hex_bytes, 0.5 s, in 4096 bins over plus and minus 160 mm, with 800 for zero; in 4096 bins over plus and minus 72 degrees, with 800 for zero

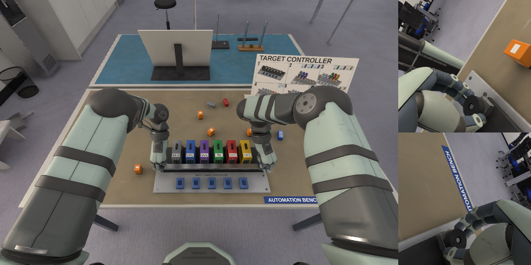R 242 619 317, -5 100 0, 43 2 -90, 22, tips 13 21 105, 20 57 105, 5 56 105, -8 36 46. L -146 618 317, 7 100 -1, 9 0 100, 23, tips 14 -22 104, 20 -58 105, 5 -57 105, -8 -36 47. Base. Head 0 53. Camera 1493, 0 80 60, 100 0 0

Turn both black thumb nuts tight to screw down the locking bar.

81981477E8037FD745B427D56DC85C81B8898208038998378008008008197FA7747F67FC750B3480D90A8518117718217FF77E83A800800800800800800800800
